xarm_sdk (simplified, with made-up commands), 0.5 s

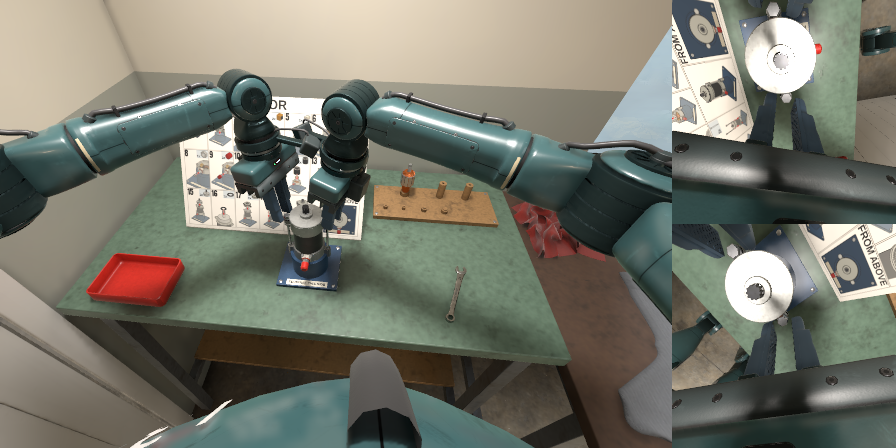R 503 58 1007, 5 14 -99, 93 -37 0, 19. L 513 152 1005, -6 -14 -99, -93 38 0, 18. Base. Head 6 46. Camera 109 9 1398, 69 7 -72, 11 -99 0
right.set_servo_cartesian([503.1, 57.9, 1007.1, -180.0, -8.5, 68.0])
right.set_gripper_position(145)
left.set_servo_cartesian([512.8, 151.5, 1005.1, 179.9, -8.8, -112.2])
left.set_gripper_position(138)
base.move(0.0, 0.0, 0.0)
head.move(6.1, 45.8)

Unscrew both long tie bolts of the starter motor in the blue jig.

right.set_servo_cartesian([510.5, 57.6, 1006.8, -179.4, -8.7, 105.9])
right.set_gripper_position(0)
left.set_servo_cartesian([505.3, 152.0, 1005.6, 180.1, -8.6, -74.0])
left.set_gripper_position(0)
head.move(6.0, 45.6)
